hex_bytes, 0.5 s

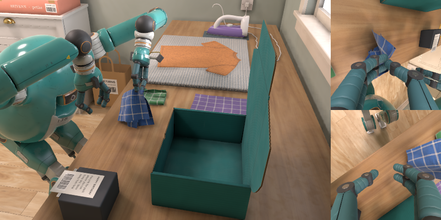R -230 484 810, 2 98 22, 67 -18 72, 30, tips 0 -24 145, 12 23 146, -12 23 146. L -104 488 940, -12 83 -55, -28 -56 -78, 0, tips 0 5 144, 12 -3 146, -12 -4 147. Base. Camera 1382, 0 53 85, 100 0 0

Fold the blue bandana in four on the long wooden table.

75A7CB7845A8977B1BC2880080080080080080080080080089089A57E7B082C963FFF800800800800800800800800800800800800
